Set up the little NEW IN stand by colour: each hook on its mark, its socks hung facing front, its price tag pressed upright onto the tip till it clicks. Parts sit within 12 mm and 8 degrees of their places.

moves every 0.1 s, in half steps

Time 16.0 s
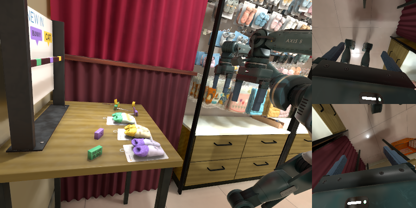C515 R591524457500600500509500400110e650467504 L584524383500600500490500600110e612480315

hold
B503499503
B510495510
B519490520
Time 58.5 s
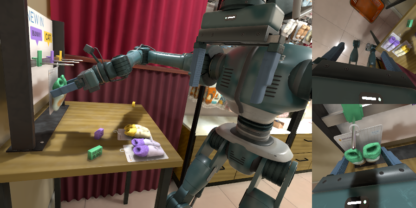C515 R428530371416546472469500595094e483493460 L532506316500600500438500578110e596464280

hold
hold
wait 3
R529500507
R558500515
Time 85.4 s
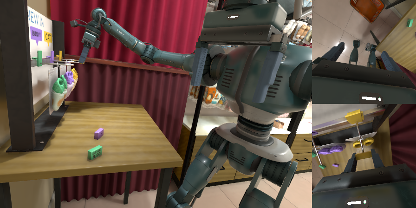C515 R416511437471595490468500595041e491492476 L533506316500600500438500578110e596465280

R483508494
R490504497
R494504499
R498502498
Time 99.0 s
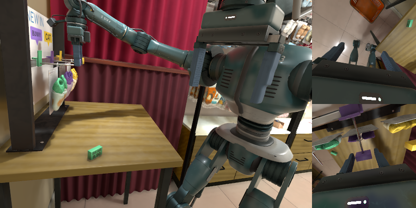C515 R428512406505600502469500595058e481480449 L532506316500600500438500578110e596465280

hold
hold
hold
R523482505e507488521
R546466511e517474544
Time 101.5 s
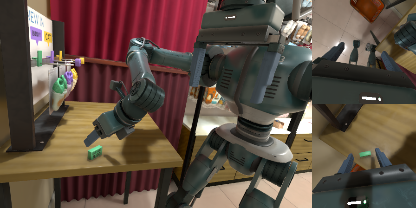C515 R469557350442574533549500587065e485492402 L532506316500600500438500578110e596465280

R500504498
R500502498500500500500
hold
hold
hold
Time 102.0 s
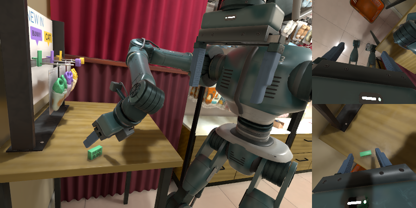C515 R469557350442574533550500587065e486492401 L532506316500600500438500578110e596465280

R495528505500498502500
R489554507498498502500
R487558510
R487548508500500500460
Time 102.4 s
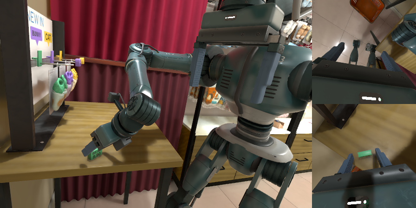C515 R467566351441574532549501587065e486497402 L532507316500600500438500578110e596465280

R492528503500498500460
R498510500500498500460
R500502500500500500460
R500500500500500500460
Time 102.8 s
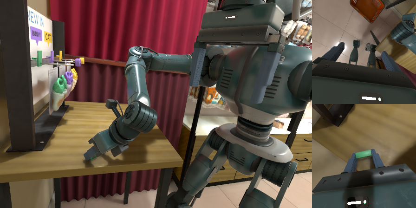C515 R466570351441574532549501587041e486499402 L532506316500600500438500578110e596465280

R500500500500500500490
R500500500500500500490
R500500500500500500490
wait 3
R502474500
R506446499
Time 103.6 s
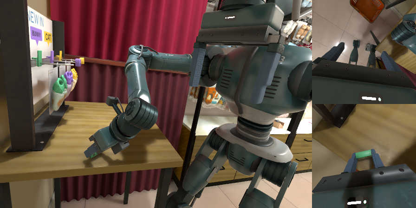C515 R466566351441574532548501587041e485498402 L532507316500600500438500578110e596465280

R504428502498496498500
R499420510497488494500e487442540
R489418527497474490500
R481418543496464486500
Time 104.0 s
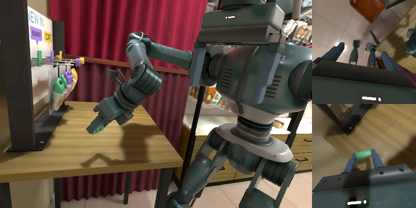C515 R465548355441578522535501594041e482486411 L532506316500600500438500578110e596465280

R476420551496460484500
R476418553496456486500
R476420553499456492500
R474420553502456500500
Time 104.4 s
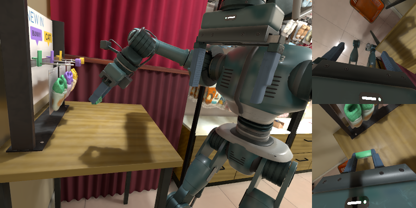C515 R460530367443582501503501600041e480478438 L532506316500600500438500578110e596465280

R472420554501456506500
R468420552501458508500
R456426539501464508500e526494582
R447440524499472508500
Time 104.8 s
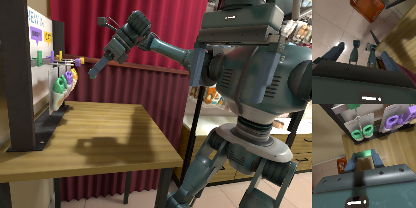C515 R453515376441579485476500597041e485476460 L532506316500600500438500578110e596465280

R448464506500484504500
R455486495500494502500
R473496491
R487498495
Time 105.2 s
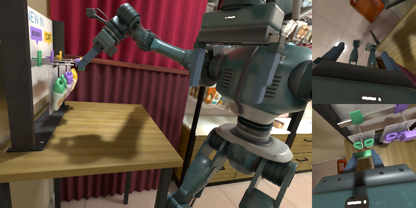C515 R443510376440578480469500595041e486476461 L532506316500600500438500578110e596465280

R496500498
hold
hold
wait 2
R494500497
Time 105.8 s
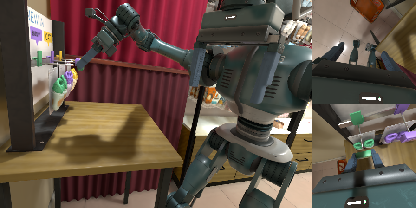C515 R443510376440577480469500595041e486476461 L532506316500600500438500578110e596465280

R485502496500498498500
R483502494
R483502494
R481502494
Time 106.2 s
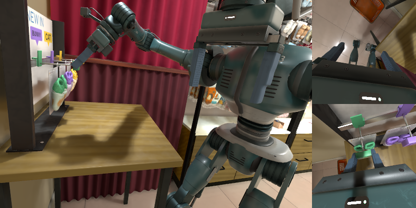C515 R440510375441578480468500595041e485476460 L532506316500600500438500578110e596465280

R481502496
R488502497
hold
hold
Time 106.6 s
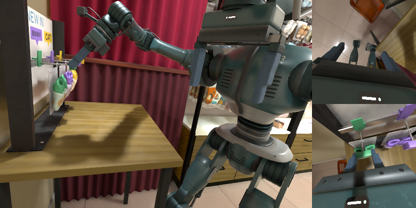C515 R438510374441578480468500595041e485476459 L532506316500600500438500578110e596465280

R490506497
R483508496
R475510493
R471512491
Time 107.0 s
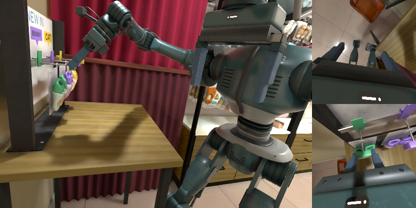C515 R437510374442579480468500595041e484476458 L533506316500600500438500578110e596465280

R469512494
hold
hold
R479508496
R488504499
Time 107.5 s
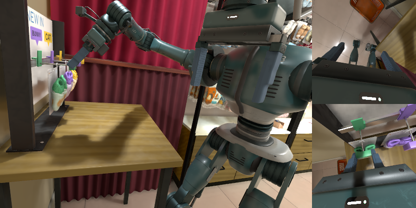C515 R437510374442579480468500595041e484476458 L533506316500600500438500578110e596465280

R494502501
R500502500
R502502502
R504502502
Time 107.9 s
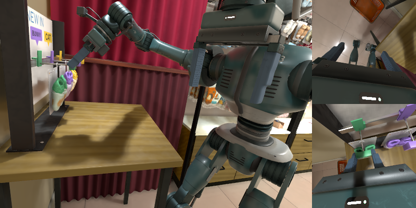C515 R437510374440578479468500595041e484477459 L532507316500600500438500578110e596465280

hold
R504500502
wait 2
R502500502500500498517
R500500500
hold
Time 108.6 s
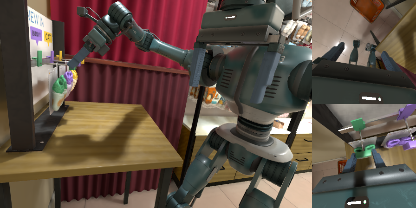C515 R437510374441578479468501595050e485477459 L532506316500600500438500578110e596465280

hold
hold
hold
hold
R535486510500500500540
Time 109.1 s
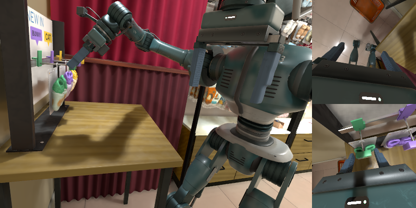C515 R438510374441578479468501595058e485477459 L532506316500600500438500578110e596465280

R571472522500500500540e515484528
R586472526500500500540
R588480526500500500540
R586486526500500500532
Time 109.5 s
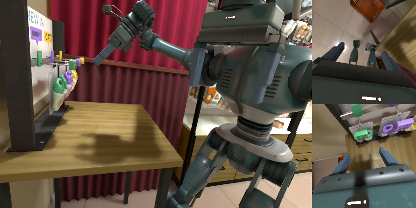C515 R455505379441578479468501595086e488475465 L532506316500600500438500578110e596465280

R581488525
R552494516
R517498504
hold
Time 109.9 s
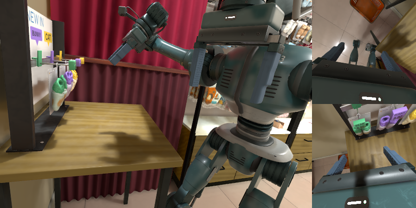C515 R466504383440578479468501595109e489475468 L532506316500600500438500578110e596465280

hold
hold
hold
hold
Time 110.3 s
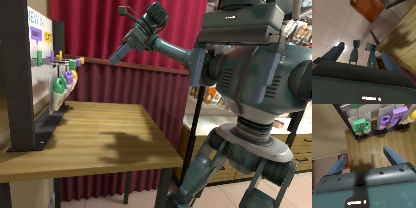C515 R466504383441578479468500595109e489474468 L532506316500600500438500578110e596465280

hold
hold
hold
hold
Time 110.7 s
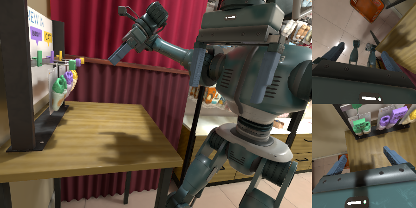C515 R466504383441578479468500595109e489474468 L532506316500600500438500578110e596465280

done
